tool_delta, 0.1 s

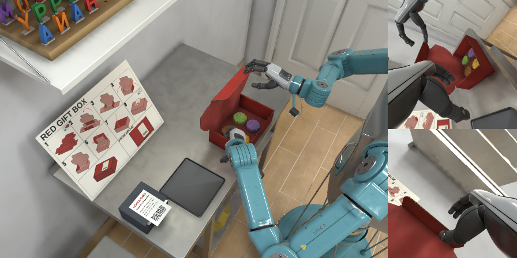R 196 840 856, -71 57 41, -49 -82 29, 44, tips 15 17 124, 21 77 126, 4 76 125. L 109 963 652, -35 91 24, -29 14 -95, 75, tips 15 -2 125, 21 -91 126, 4 -92 126. Base. Camera 1116, 0 80 60, 100 0 0

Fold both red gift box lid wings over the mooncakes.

R489492499502499490501t500500500i500500500m500500500 L500500500500500500495t500496500i500505500m500505500 B500500500
